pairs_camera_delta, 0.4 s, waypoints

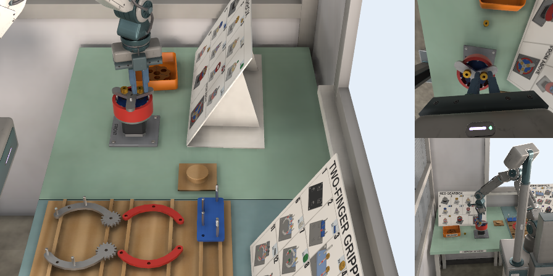R -164 -123 1673, 1 77 64, 97 -15 17, 17. Base. Camera 1104, 0 -77 -64

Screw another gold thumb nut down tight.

position x=+0 y=-1 z=+1 rotation rx=+0.4 ry=+39.0 rz=+32.4 grip=-7 | base forward=+0 left=+0 turn_left=+0.0
